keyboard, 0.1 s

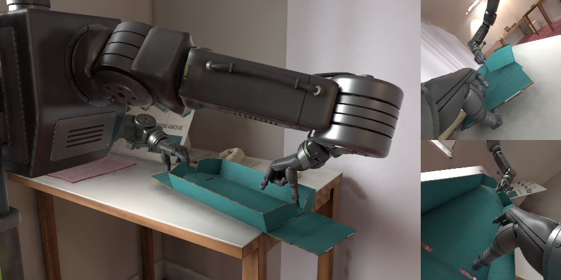R 155 304 837, -13 98 14, -69 -19 70, 60, tips 13 -10 103, 13 88 104, 5 37 62, -8 34 55, -18 33 50. L -93 315 1040, 32 91 -28, -69 42 59, 29, tips 12 -11 90, 13 -68 92, 5 -37 63, -8 -34 56, -18 -33 50. Base. Camera 1082, 0 20 98, 100 1 0

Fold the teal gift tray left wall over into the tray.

R> a3 r3 w1 l1 x1
